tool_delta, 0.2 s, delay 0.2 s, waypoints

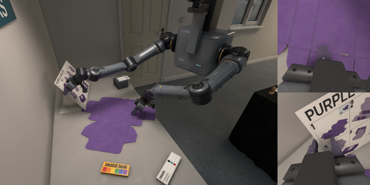R -497 574 877, -69 72 12, 18 0 98, 42. L -29 729 846, -56 82 8, 16 1 99, 0. Base. Camera 760, 1 55 84, 100 -2 0

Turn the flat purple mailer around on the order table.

R500500500501500500500 L488495513500500500505 B500500500
